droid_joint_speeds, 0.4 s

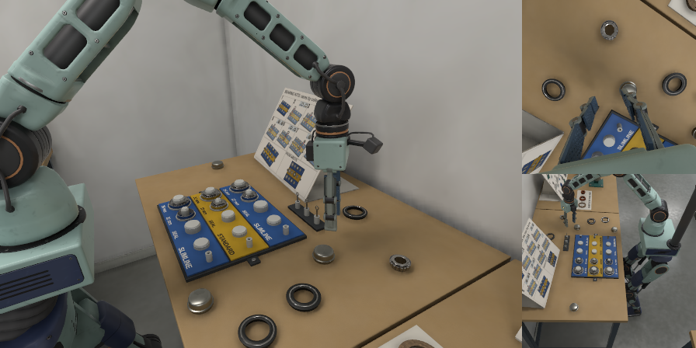R joints 6 42 -10 89 7 48 29, 575 -127 70, 3 -3 -100, -72 -70 1, 55. Torso joints 392. Base. Camera 188 -591 435, 39 83 -40, 89 -45 -6

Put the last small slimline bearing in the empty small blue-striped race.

[0.39, 0.50, 0.04, -0.94, 0.06, 0.50, -0.30, 0.60, 0.000, 0.000, 0.000, 0.000]
